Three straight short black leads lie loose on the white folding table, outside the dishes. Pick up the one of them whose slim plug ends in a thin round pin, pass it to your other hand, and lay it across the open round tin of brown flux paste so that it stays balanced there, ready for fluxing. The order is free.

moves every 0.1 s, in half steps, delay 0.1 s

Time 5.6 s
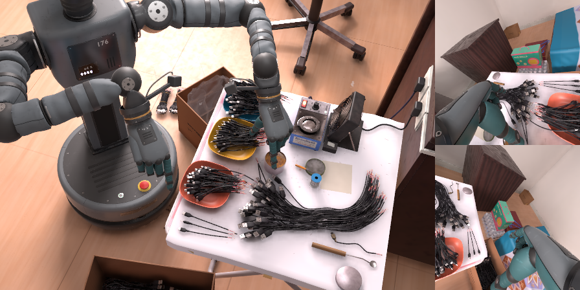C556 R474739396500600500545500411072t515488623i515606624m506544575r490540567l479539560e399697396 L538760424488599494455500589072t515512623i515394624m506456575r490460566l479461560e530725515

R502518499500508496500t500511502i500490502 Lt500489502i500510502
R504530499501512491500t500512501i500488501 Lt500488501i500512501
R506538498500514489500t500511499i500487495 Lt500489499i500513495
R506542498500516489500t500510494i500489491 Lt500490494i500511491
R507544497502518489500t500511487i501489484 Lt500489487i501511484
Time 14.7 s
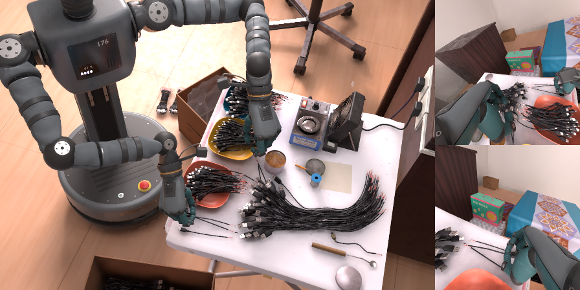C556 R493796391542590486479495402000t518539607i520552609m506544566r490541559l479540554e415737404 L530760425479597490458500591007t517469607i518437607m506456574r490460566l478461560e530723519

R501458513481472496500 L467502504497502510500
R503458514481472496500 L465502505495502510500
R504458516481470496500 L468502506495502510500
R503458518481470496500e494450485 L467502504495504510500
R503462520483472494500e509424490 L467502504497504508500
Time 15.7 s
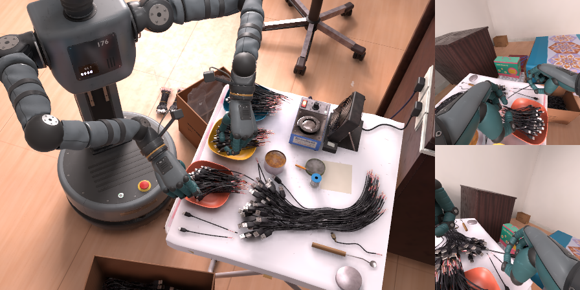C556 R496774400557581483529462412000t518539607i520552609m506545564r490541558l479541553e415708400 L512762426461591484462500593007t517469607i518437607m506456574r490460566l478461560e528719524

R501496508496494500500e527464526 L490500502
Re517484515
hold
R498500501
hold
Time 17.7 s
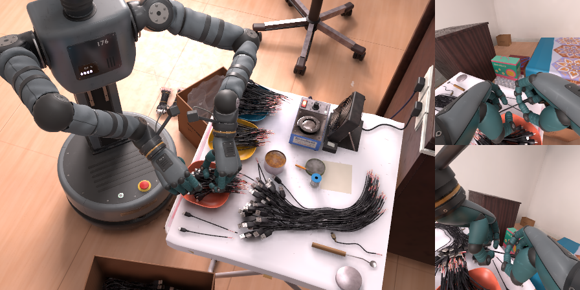C556 R496773402559579484534458416000t518539607i520552609m506545564r490541558l479541553e420700405 L502774406460589480455500589007t517469607i518437607m506456574r490460566l478461560e527741502

hold
Lt500495500i500504501
hold
Li500505500
Lt500498500i501506500
Li501506500
Lt500499500i501505500
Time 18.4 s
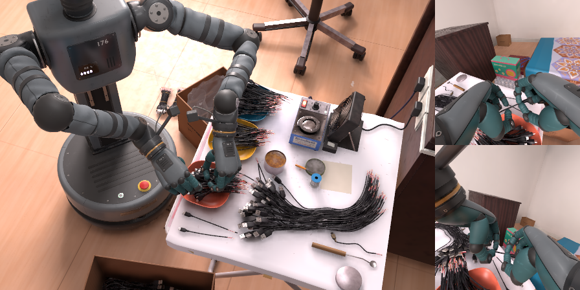C556 R496773402559579484534458416000t518539607i520552609m506545564r490541558l479541553e420700405 L502774406460589480455500589000t517464607i518443608m506456574r490460566l478461560e527741502

Rt501504498i500495496r499501500 Lt500498500i500504499
Lt500497500
L498500501t500496500i500501500
Lt500495500
Lt500500499i500502499
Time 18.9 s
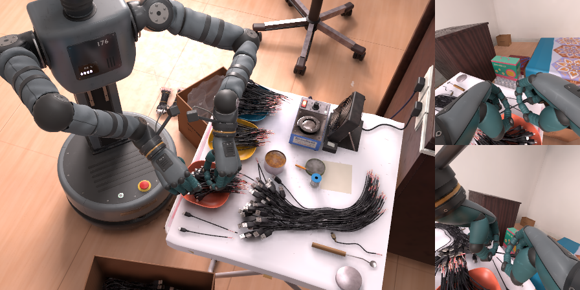C556 R496773402559579484534458416000t517539607i519552608m506544564r490542558l479541553e420700405 L502774406460589480455500589000t517462607i519448608m506456574r490460566l478461560e527741502

Lt501498498i501505497m500500498r500500498l501500499
Lt501498497m500500497r500500497l501500497
Rt501502499i501498498 Lt501496498i501505497m500500497r500500497
Rt500500501i500499500 Lm500500497r500500497l501500497
Rt500499500i500501500 Lm500500497r500500497
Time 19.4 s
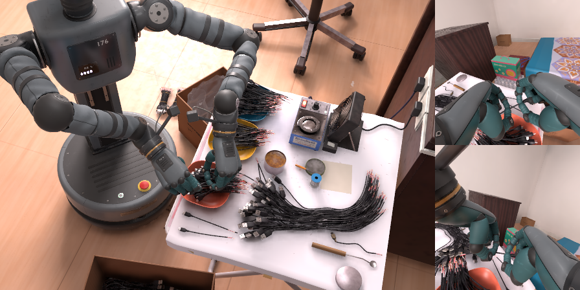C556 R496773402559579484534458416000t518539607i519552608m506544564r490542558l479541553e420700405 L502774406460589480455500589000t518461606i519448608m507456571r490460564l479461557e527741502

Rt500498500i500502500 Lm500500497r500500497l500500498
Rt500497500i500503500
Rt500496500i499503500 Lt500496498m500500497r500499498l500499498
R498500501t500492501i499509500m500499504r500500502l500499502
Rt500495500m500500506l500499504
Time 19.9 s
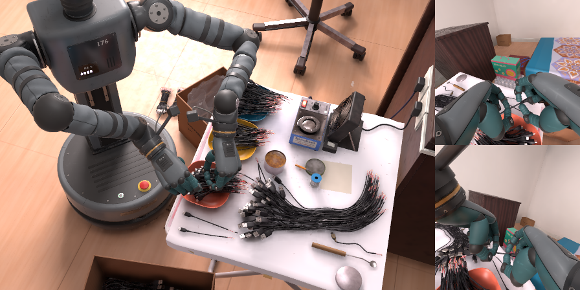C556 R496773402559579484534458416000t518536607i519555608m506544564r490542558l479541553e420700405 L502774406460589480455500589000t518461606i519448608m507456567r490460560l479460554e527741502

Rt500498499r500497504 Lm500499498r499499498l500499499
Rm500500506r500497504l500500503
R494494502t500496499i499505499r500498503
R489488504t499491501i498510499r500500502l500500502
R482480503t499489501i498511500m500500501e481492490 L507498506
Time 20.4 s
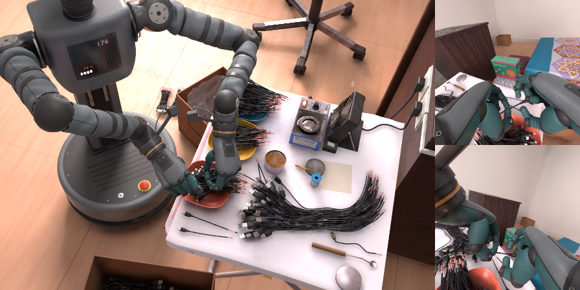C556 R496773402559579484534458416008t518531606i518564608m506544573r490539563l478540557e420699405 L502774406460589480455500589000t517461606i519448608m507455564r490459558l478459552e527741502

R474474504i499507500m500500501r500501502e473488487 L523496515
R467468504t500496499l501499501e469482486 L539496523501496497500
R463468504e468480489 L554498535502492495500
R460470501e467478491 L566502543504488494500
R457472500r500500501e466474494 L572504547505484492500
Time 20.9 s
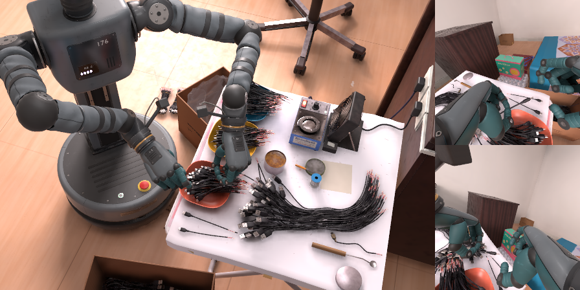C556 R489766403559579484534458416025t517520606i516575608m506544574r490540565l479540559e413695402 L511774411462590480452500588000t517461606i519448608m507455564r490459558l478459552e528736509

R457476500e472466500 L573506549507484491500
R459480499e486454514 L575508550507484491500
R464482501e507440534 L573512551507482491500
R470488501e526430556 L571518552507482491500
R475490497e535438564 L568522549507484491500
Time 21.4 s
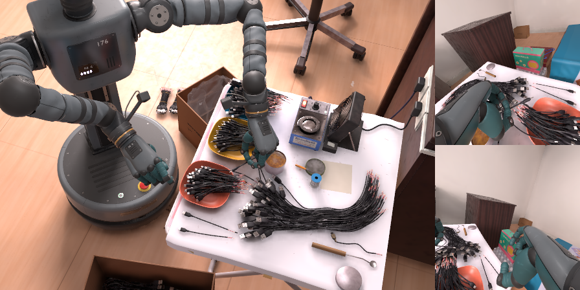C556 R479760402559579484533458416025t517519606i516575608m506544574r490540566l479539559e408683405 L530776423471594480441499581000t517461606i519448608m507455564r490459558l478459552e529725521

R481492496e534452560 L563526542505486492500
R487494499499502503500e525472542 L550530536505486492500
Re512490519 L537534529504488494500
R496500500 L524530517502492495500
L510526509503494497500
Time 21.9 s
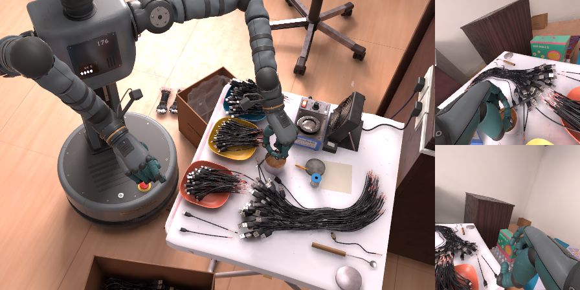C556 R474758402558579483534458416025t517519606i516575608m506544574r490540566l479539559e415672417 L548784435481597482429500570000t517461606i519448608m507455564r490459558l478459552e528719525

L501516504
L499506503501498497500
hold
hold
hold
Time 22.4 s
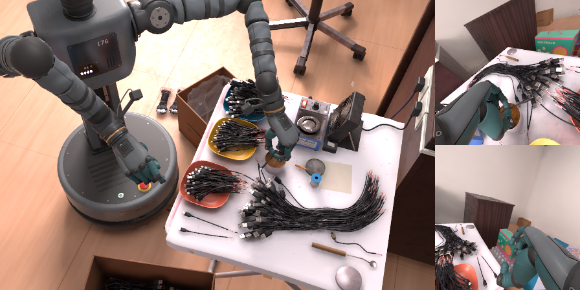C556 R474758402558580483534458416025t517519606i516575608m506544574r490540566l479539559e415672417 L550789436484597483427500568000t517461606i519448608m507455564r490459558l478459552e528721525

L497506499
L497516499
L497522499502500499500
L497522499
L498518501
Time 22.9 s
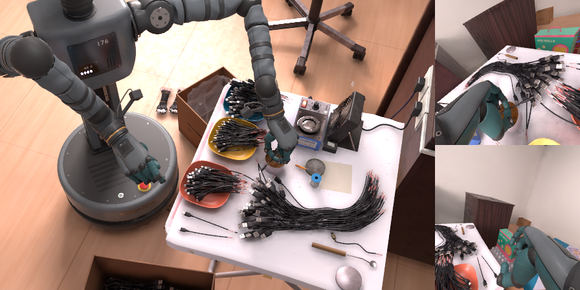C556 R474758402558580483534458416025t517519606i516575608m506544574r490540566l479539559e415672417 L550792436484597484427500568000t517461606i519448608m507455564r490459558l478459552e528723524

L498512501
hold
Lt500497499i501504498r500499500
Lt500499499i500501499
Lt500501500i500499500r500501500
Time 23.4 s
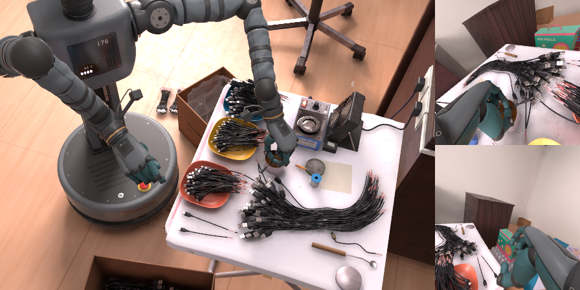C556 R474758402558580483534458416025t517519606i516575608m506544574r490540566l479539559e415672417 L550795436484597483427500568000t517461607i519448608m507455564r490458558l478459552e528725523

Lt500502500i500498500r500501500
Lt500503500i500498500
Lt500506500i499492500m500501504r500500502l500501502
Li499492500m500500506r500501504l500501504
Lt500503500m500500506
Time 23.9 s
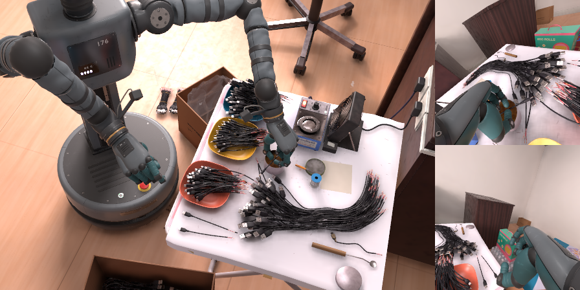C556 R474758402558580483534458416025t517519606i516575608m506544574r490540566l479539559e415672417 L550795436484597484427500568001t517466606i519443608m507456566r490459559l478459554e528725523

Lm500500505l500500503
Lm499501504r500500502
Lr500500502l500500502
Lr500500502
Lm500500501r500500502
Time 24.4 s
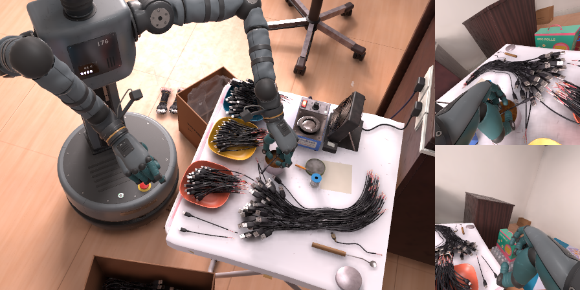C556 R474758402558580483534458416025t517519606i516575608m506544574r490540566l479539559e415672417 L550795436484597484427500568005t517467606i518439608m506457573r490460563l478460558e528725523

Lr500500502
Ll501501501
hold
L496496501t500503500i499498499
L495480504499500498500t500508500i499492499
L495460508t499512501i498487500
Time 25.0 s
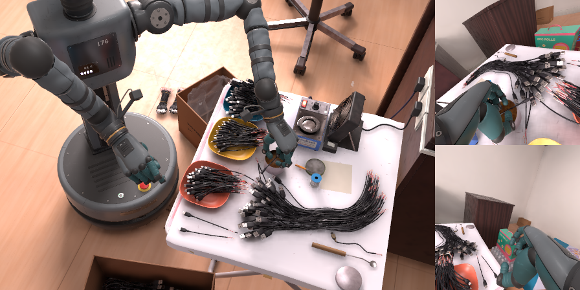C556 R474758402558580483534458416025t517519606i516575608m506544574r490540566l479539559e415672417 L550795436484597483427500568005t517468606i518438608m506457574r490460566l479461559e528725523

L491438516i499490500
L487424528t499506500
L484422543t500502499
L481430550
L480446548e469426531
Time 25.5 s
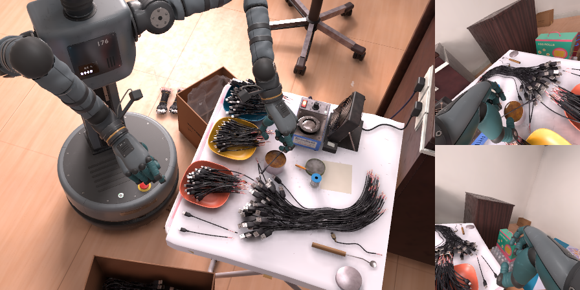C556 R474758402558580483534458416025t517519606i516575608m506544574r490540566l479539559e415672417 L548778442485597483427501568024t516481607i517426608m506457574r490460566l479461559e526708530

L484458543
L487472533
L490482523
L494492511
L497496503
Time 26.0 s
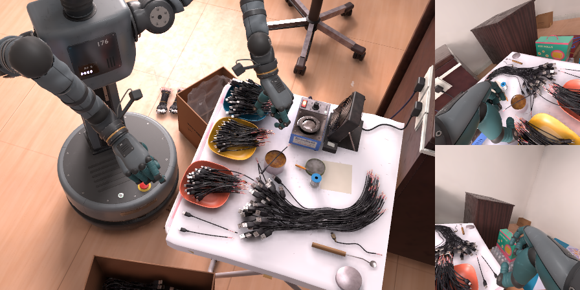C556 R474758402558580483534458416025t517519606i516575608m506544574r490540566l479539559e414672417 L544768453485597483427501568024t517481606i517426608m506457574r490460566l479461559e518692536

hold
hold
hold
hold
hold
